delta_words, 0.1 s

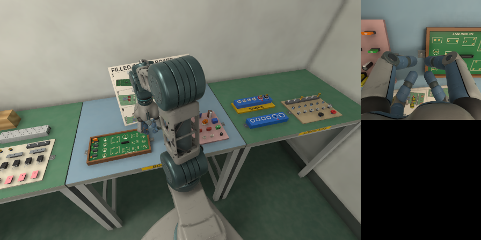R -139 592 530, -1 100 0, -86 -1 51, 27, tips 0 -23 157, 23 0 157, 0 23 157, -23 0 157. Base. Head -37 45. Camera 1436, 0 71 70, 100 0 0

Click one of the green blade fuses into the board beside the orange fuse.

R right 55 away 5 tipaway 0 open 1t500500500i499500500m500500500r500500500 B500500500 E500500
